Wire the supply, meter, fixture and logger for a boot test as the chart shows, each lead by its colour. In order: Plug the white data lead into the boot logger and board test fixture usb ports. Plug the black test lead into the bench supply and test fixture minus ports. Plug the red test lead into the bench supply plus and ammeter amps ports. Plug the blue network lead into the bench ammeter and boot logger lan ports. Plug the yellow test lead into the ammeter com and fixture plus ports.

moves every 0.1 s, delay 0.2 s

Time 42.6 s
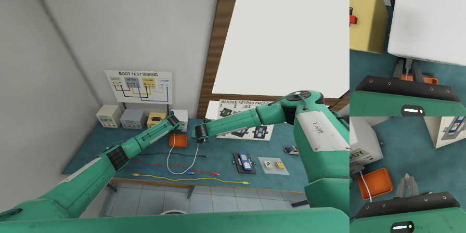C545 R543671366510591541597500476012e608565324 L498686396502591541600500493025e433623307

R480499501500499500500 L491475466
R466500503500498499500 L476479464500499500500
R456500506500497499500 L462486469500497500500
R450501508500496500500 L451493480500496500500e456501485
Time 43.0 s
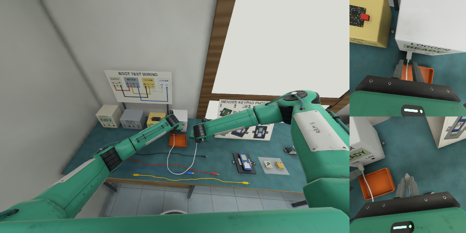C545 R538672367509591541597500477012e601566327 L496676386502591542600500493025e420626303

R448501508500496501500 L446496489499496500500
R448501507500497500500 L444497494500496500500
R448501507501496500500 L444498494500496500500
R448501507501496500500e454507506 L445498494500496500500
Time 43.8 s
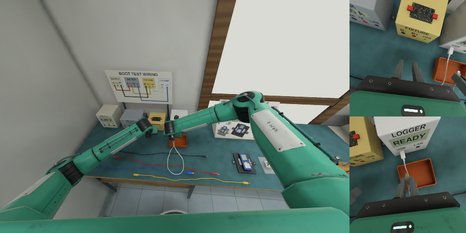C545 R495674375505591541599500487012e565574334 L452673377498591542600500504025e385623287

R455510518501496501500 L452498495500497500500
R466516524 L464498496500498500500
R479519528500499501500 L476498497500498500500
R491516523 L489498499
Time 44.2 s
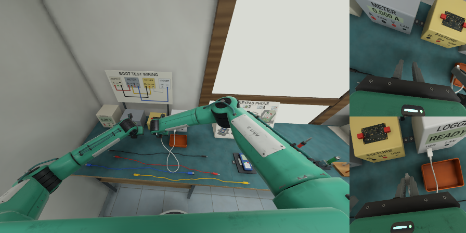C545 R475677382504591542600500492012e546582331 L430672375496591542600500509025e374618279

R499510515501499500500
R502506508
R502503504
R502501501
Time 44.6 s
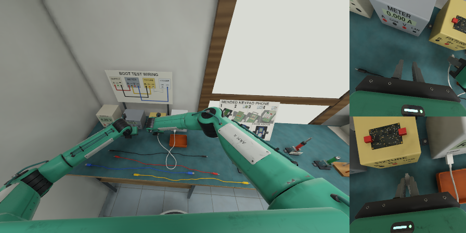C545 R471684391503591542600500493012e539588327 L426672375496591542599499511025e372617278

hold
hold
hold
hold
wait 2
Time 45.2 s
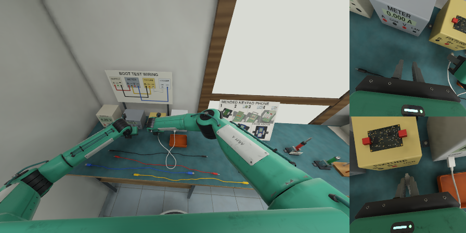C545 R471685392503591542600500493012e538589327 L426672375496591542599500511025e372617278

R503498499 L503499499
hold
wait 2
R504500502
R507501507501500500500
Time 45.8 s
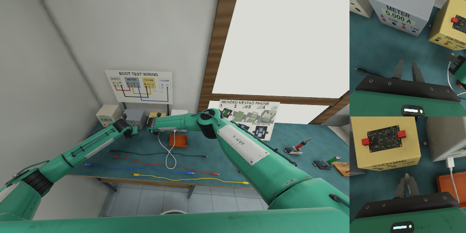C545 R471684392503591542600500493012e539588327 L427672375496591542599500511025e373617278

R509501510
R508501510501500500500
R506500509
R504499508501500501500
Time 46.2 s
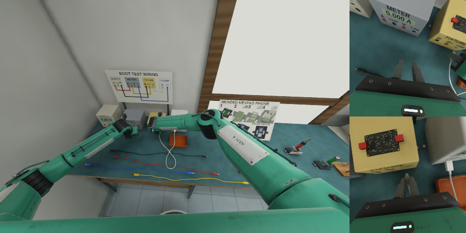C545 R474685395503590543600499493012e539589327 L426672375496591542599500511025e373617278

R503499506
R503499505501501500500
R503499508 L501499499
R503499511
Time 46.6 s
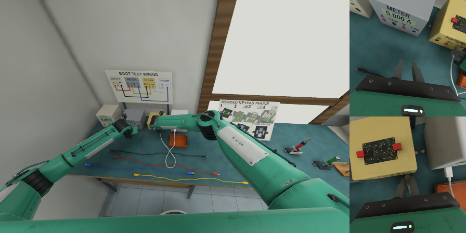C545 R475686398503590543600500493012e538590327 L426672375496591542599500511025e373617278

R504499513
R504499514
R504499513
hold
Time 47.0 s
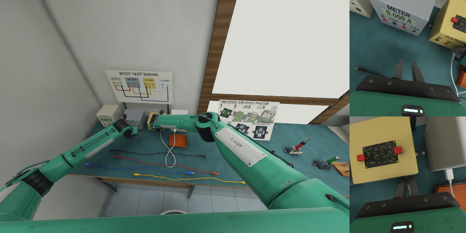C545 R474686401503591542600500493012e536592326 L426672375496591542599500511025e373617279

hold
hold
R504499509
R504499505
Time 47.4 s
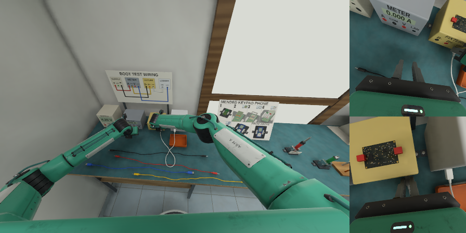C544 R474686401503591541600500492012e535592326 L426672376496591542599500511025e373617280

R503499502
R503499499
R503499498
hold
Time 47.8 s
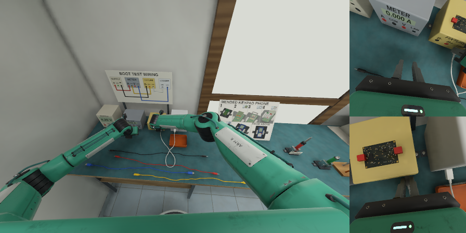C545 R475686400503590543600500493012e538591326 L427672375496591542599500511025e373617278

hold
R503499499500500500510
R503499500
hold
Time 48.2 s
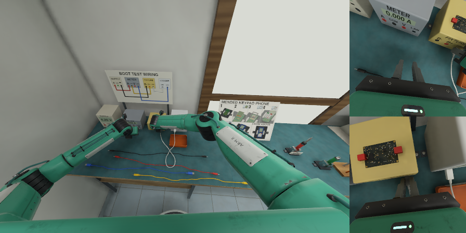C545 R475686399503590544600500493012e538591326 L427672375496591542599500511025e373617278

R500497498
R500490494 L501499498500499501500
R500482489 L503499497500497501500
R502476477500501500500 L505499497501495500500
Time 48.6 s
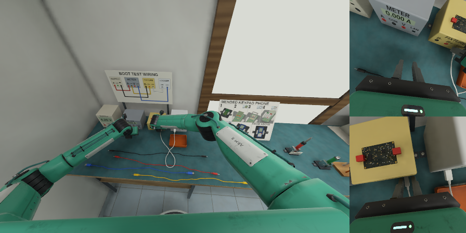C545 R475685399503590544600500493022e539589327 L426672375496591542599500511025e373617278

R504475464500502500500 L506499496500494500500
R514479456500506500500 L507499494500493500500
R526486454500511500500 L508499494500491500500
R536494460499516500500 L509500494500490500500
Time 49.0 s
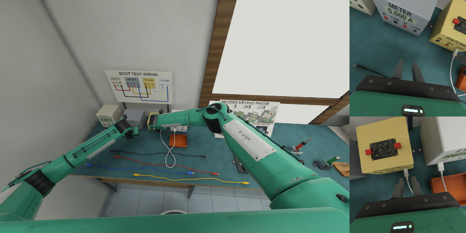C545 R476676388504590544600501491022e549579332 L428672373492591541598500518025e375619278

R542498465499519500500 L509500494500489500500
R545500468499520499500 L509500494500489500500
R545500470499519499500 L508500494500489500500
R545500470499520500500 L508500493500489500500
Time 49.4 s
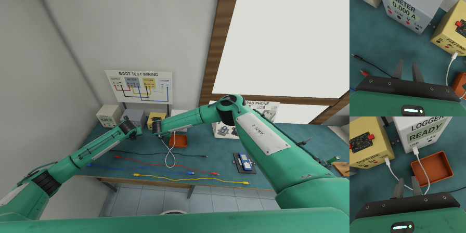C545 R490673372513590542595501468022e562575334 L431672371486591540594500533025e379623279

R544500470500520500500 L509500493500490500500
R545500469500520499500 L509499493500490501500
R546501469499520499500 L509499493500489501500e512505507
R546501469499519500500 L508500494500489500500
